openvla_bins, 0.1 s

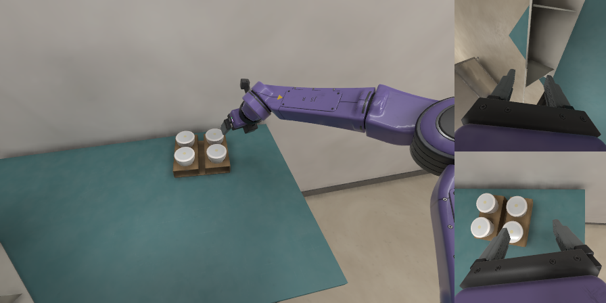R 33 -86 695, -24 17 96, 91 -30 28, 88. L -650 108 373, -10 96 26, 59 -16 79, 60. Base. Camera 639, 0 -68 -73

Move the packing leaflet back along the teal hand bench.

128 128 128 128 128 128 240 128 129 127 128 128 127 163 128 128 128
